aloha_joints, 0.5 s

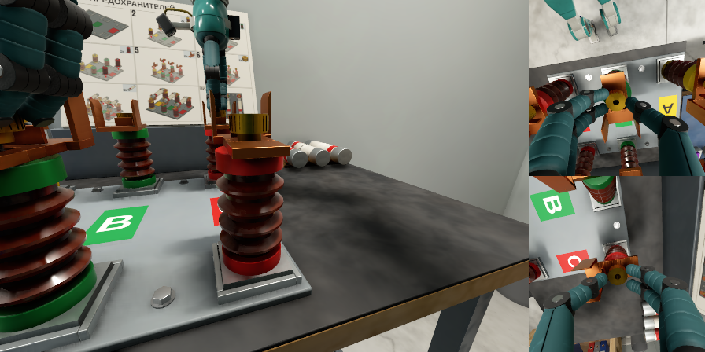R joints 120 57 -75 83 -79 97 -108, 571 -147 159, 1 0 -100, 95 -31 1, 25, tips 0 -21 145, 12 20 146, -12 21 146. L joints 153 53 -103 123 -57 68 156, 350 39 152, 0 1 -100, 38 92 1, 21, tips 0 20 145, 12 -19 146, -12 -19 147. Torso joints 392. Base. Camera 179 -43 142, 85 -44 -29, -46 -89 0
[2.678, 0.922, -1.802, 2.149, -1.002, 1.181, 2.729, 0.17, 0.000, 0.020, 0.145, 0.012, -0.019, 0.146, -0.012, -0.019, 0.147, 2.102, 0.988, -1.308, 1.441, -1.372, 1.688, -1.892, 0.20, 0.000, -0.021, 0.145, 0.012, 0.020, 0.146, -0.012, 0.021, 0.146, 0.392, 0.000, 0.000, 0.000]

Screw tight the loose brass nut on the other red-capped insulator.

[2.558, 0.940, -1.663, 2.151, -1.071, 1.273, 2.043, 0.03, 0.000, 0.012, 0.143, 0.012, -0.014, 0.144, -0.012, -0.012, 0.145, 2.092, 0.982, -1.304, 1.438, -1.380, 1.691, -1.958, 0.04, 0.000, -0.013, 0.143, 0.012, 0.013, 0.145, -0.012, 0.015, 0.145, 0.392, 0.000, 0.000, 0.000]
